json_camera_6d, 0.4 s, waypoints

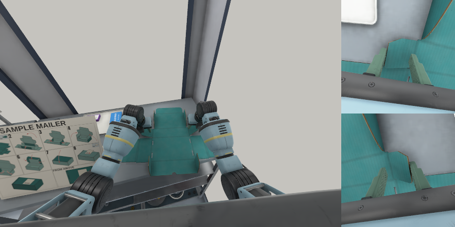R 139 81 727, -11 49 86, 99 3 11, 46. L -153 104 724, 6 51 86, 99 -11 -1, 46. Base. Head -5 42. Camera 599, 0 -74 -67
{"right": {"position": [0.139, 0.081, 0.727], "rotation": [-0.033, -0.870, 0.491, 0.993, 0.025, 0.112], "gripper": 0.046}, "left": {"position": [-0.153, 0.104, 0.724], "rotation": [-0.090, -0.850, 0.518, 0.994, -0.110, -0.007], "gripper": 0.046}, "base": [0.000, 0.000, 0.000], "head": [-0.086, 0.734]}

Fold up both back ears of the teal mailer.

{"right": {"position": [0.094, 0.074, 0.716], "rotation": [-0.019, -0.882, 0.470, 0.989, 0.053, 0.140], "gripper": 0.046}, "left": {"position": [-0.151, 0.105, 0.724], "rotation": [-0.092, -0.850, 0.518, 0.993, -0.114, -0.012], "gripper": 0.046}, "base": [0.000, 0.000, 0.000], "head": [-0.085, 0.734]}
